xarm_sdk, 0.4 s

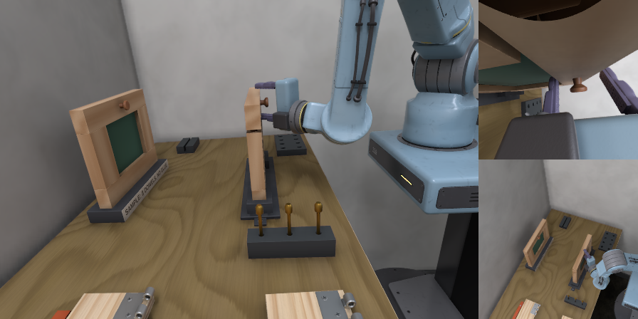R 486 61 180, 76 -65 -2, 3 1 100, 58. Base. Camera 487 703 328, 10 -92 -37, -99 -7 -9
arm.set_servo_cartesian([485.8, 61.1, 179.6, 91.3, 1.5, 49.6])
arm.set_gripper_position(687)
base.move(0.0, 0.0, 0.0)

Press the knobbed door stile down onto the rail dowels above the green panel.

arm.set_servo_cartesian([485.5, 61.3, 181.4, 91.6, 1.4, 49.7])
arm.set_gripper_position(757)
base.move(0.0, -0.1, 0.0)
